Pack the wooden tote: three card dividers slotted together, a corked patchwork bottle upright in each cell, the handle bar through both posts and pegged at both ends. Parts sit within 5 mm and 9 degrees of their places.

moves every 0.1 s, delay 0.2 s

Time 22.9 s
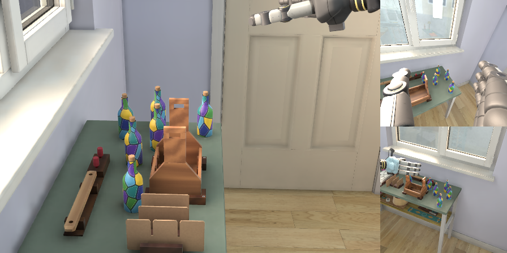C527 R546570543416525548549495587152t500408676i530590678m500590678r470590678e632445481

hold
B505500500
B517500500
B532500500
B546500500
B555500500
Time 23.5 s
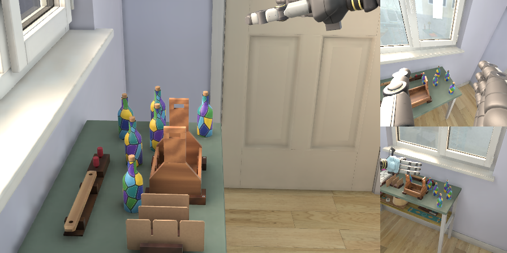C527 R542570543416524548549495587152t500408676i530590678m500590678r470590678e630445481

B558500500
B554500500
B546500500
B532500500
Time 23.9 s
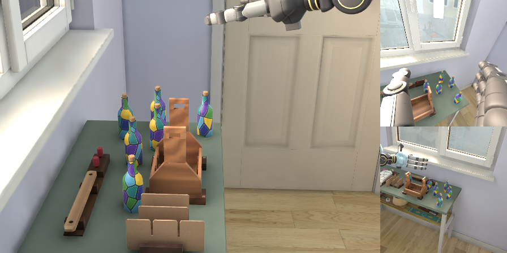C527 R519570544416525548549495587152t500408676i530590678m500590678r470590678e609445482

B516500500
hold
hold
hold
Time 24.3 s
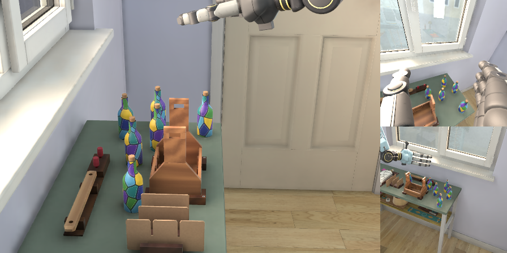C527 R508570545416525548549495587152t500408676i530590678m500590678r470590678e595445483

hold
R498502497499499499500t500503500i500497500m500497500r500497500
R496505492498499497500t500506500i500494500m500494500r500494500
R492508488498498495500t500509500i500491500m500491500r500491500
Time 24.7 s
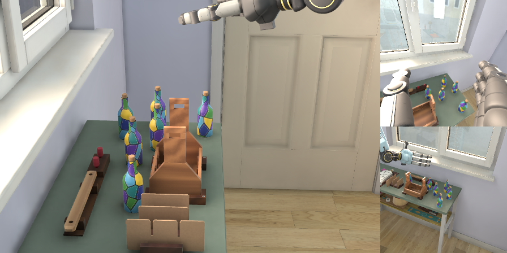C527 R508570545416525548549495587152t500408676i530590678m500590678r470590678e595445483

R490509486497498494500t500510500i500490500m500490500r500490500
R490511483496498493500t500509499i500490499m500490499r500490499
R489512481496497492500t500508499i500490499m500490499r500490499
R488514479496497492500t500507500i500490500m500490500r500490500
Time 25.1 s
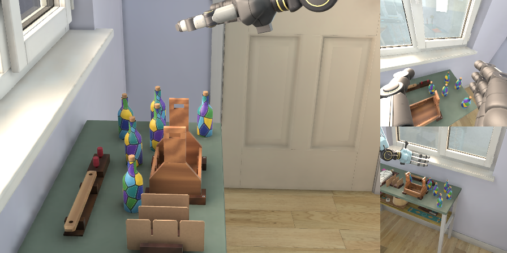C527 R505574540417532545546495589136t500419677i530578679m500578679r470578679e595444481

R488514480496497492500t500506500i500490500m500490500r500490500
R488514479496497491500t500507500i500489500m500489500r500489500
R489514480496496491500t500508499i500489500m500489500r500489500
R490514479496496491500t500508499i500489500m500489500r500489500
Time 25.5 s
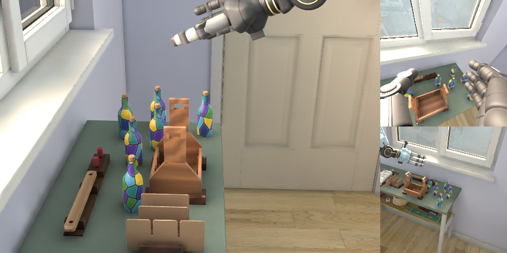C527 R500580531419544540542495591115t500427676i530565678m500565678r470565678e595444478

R489515479496497491500t500509499i500489500m500489500r500489500
R489514479497497491500t500509500i500488500m500488500r500488500
R490515479497497492500t500510500i500488500m500488500r500488500
R491515479497497492500t500510500i500488500m500488500r500488500
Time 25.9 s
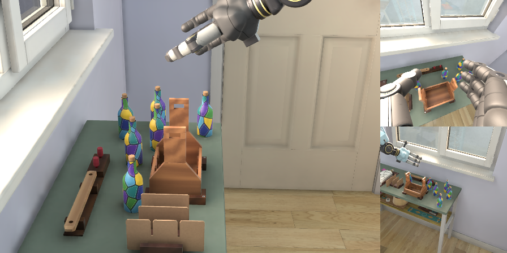C527 R496586522424556534537495593092t500436676i530552678m500552678r470552678e594444476

R492515479497497491500t500510500i500489500m500489500r500489500
R491515478497497491500t500510500i500489500m500489500r500489500
R491515478497497491500t500511500i500489500m500489500r500489500
R491515478497497491500t500512500i500488500m500488500r500488500
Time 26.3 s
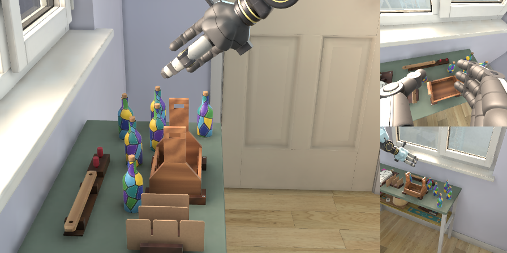C527 R492593514430565528533495594067t500447676i530538678m500538678r470538678e591445474

R492515478497497491500t500512500i500488500m500488500r500488500
R493515479498497492500t500512500i500488500m500488500r500488500
R493516479498497492500t500512500i500495500m500495500r500495500
R493516478498497491500t500512500i500495500m500495500r500495500
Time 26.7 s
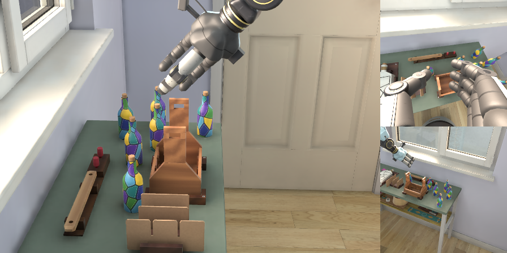C527 R489599504437575523528495596040t500460676i530524678m500524678r470524678e587447471

R494516478498497491500t500512500
R493516478498497491500t500512500
R494516479498497492500t500502499i500497499m500497499r500497499
R494517479498497492500t500508497i500494498m500494498r500494498
